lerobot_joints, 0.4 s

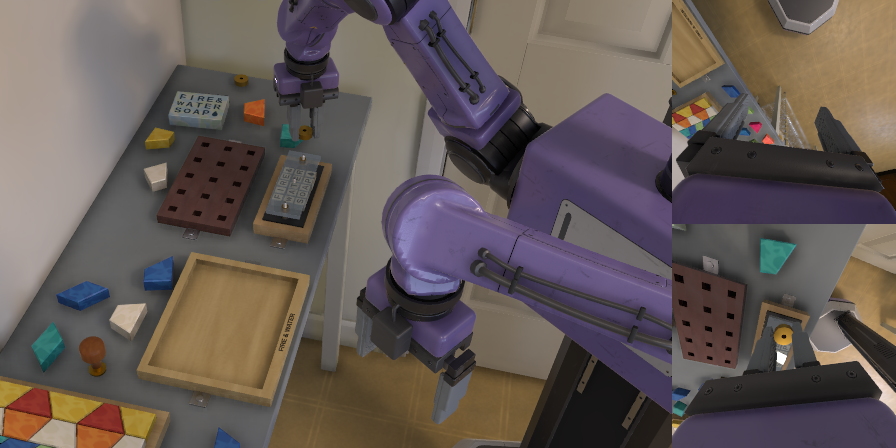R joints 152 15 -88 126 54 -54 -167, 94 -585 99, -1 0 -100, -89 46 0, 25. L joints 132 5 76 82 99 108 -143, 419 -67 279, 0 0 -100, 0 100 0, 94. Torso joints 727. Camera 821 213 973, -50 -49 -71, -73 68 5
{"right_j1.pos": 151.7, "right_j2.pos": 14.7, "right_j3.pos": -88.2, "right_j4.pos": 125.7, "right_j5.pos": 54.2, "right_j6.pos": -53.6, "right_j7.pos": -166.7, "right_grip.pos": 27, "left_j1.pos": 132.5, "left_j2.pos": 4.9, "left_j3.pos": 76.4, "left_j4.pos": 81.6, "left_j5.pos": 98.5, "left_j6.pos": 108.0, "left_j7.pos": -143.4, "left_grip.pos": 100, "t1.pos": 727.5}

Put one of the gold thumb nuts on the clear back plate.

{"right_j1.pos": 152.1, "right_j2.pos": 12.9, "right_j3.pos": -86.1, "right_j4.pos": 127.7, "right_j5.pos": 53.5, "right_j6.pos": -52.6, "right_j7.pos": -170.0, "right_grip.pos": 0, "left_j1.pos": 132.4, "left_j2.pos": 5.0, "left_j3.pos": 76.4, "left_j4.pos": 81.8, "left_j5.pos": 98.5, "left_j6.pos": 107.8, "left_j7.pos": -143.3, "left_grip.pos": 100, "t1.pos": 727.8}
